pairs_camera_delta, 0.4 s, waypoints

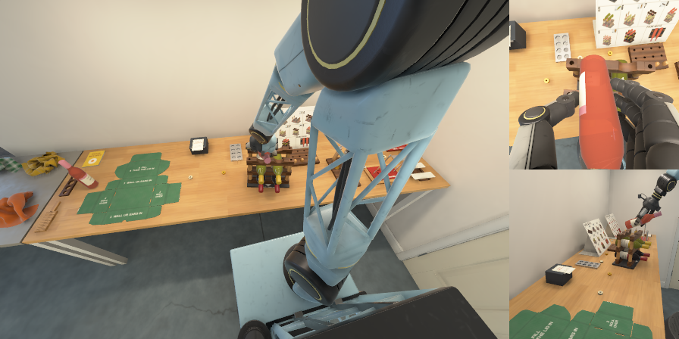R 38 -101 853, 2 15 99, 100 2 -2, 49, tips 0 -34 175, 30 35 178, 0 39 178, -30 25 176. Base. Camera 922, 0 -62 -78

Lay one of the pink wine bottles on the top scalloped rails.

position x=+0 y=-6 z=+10 rotation rx=+2.3 ry=+0.9 rz=+0.4 grip=-15 thumb thumb_x=+0 thumb_y=+25 thumb_z=-8 index index_x=+0 index_y=-17 index_z=-4 middle middle_x=+0 middle_y=-24 middle_z=-7 ring ring_x=+0 ring_y=+1 ring_z=+0
